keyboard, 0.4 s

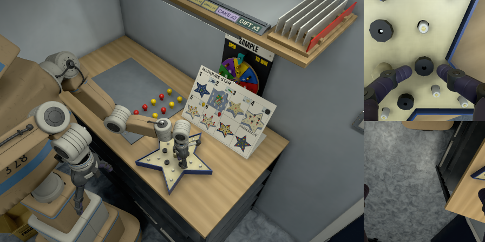R -244 755 364, 0 100 0, 41 0 91, 126, tips 0 -74 146, 0 74 147. L 8 1100 661, 0 100 0, 33 0 -94, 29, tips 0 23 146, 0 -22 147. Base. Camera 1158, 1 77 64, 100 -1 0

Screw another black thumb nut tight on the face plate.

L> d1 f4 q38 x1
